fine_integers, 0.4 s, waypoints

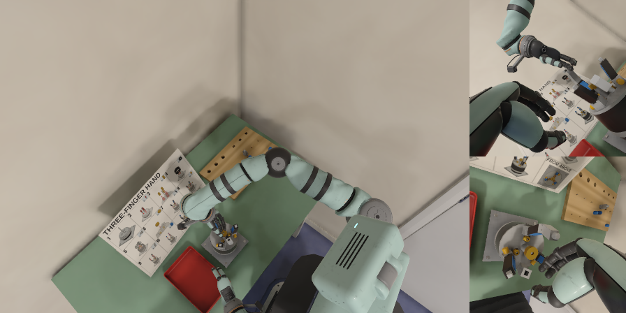R 443 -22 1011, -65 23 -72, 35 -75 -55, 20, tips 13 24 104, 20 56 105, 5 57 105. L 379 95 955, 62 -32 -72, -64 32 -70, 24, tips 13 -21 104, 18 -58 105, 4 -58 105. Base. Camera 196 250 2086, 30 -44 -85, -84 -54 -1
44288,-2239,101073,-24532,-7515,8306,2036,1291,2361,10416,1971,5633,10540,516,5680,10521,37888,9512,95502,-13673,22062,-9030,2426,1269,-2081,10445,1777,-5772,10546,352,-5764,10514,0,0,0

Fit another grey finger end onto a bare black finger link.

47186,-13027,101401,-22957,-13630,9911,2583,1275,1969,10479,1983,5836,10565,516,5906,10567,37887,9494,95495,-13676,22064,-9024,2407,1306,-2075,10410,1770,-5755,10623,354,-5778,10520,7,-4,2
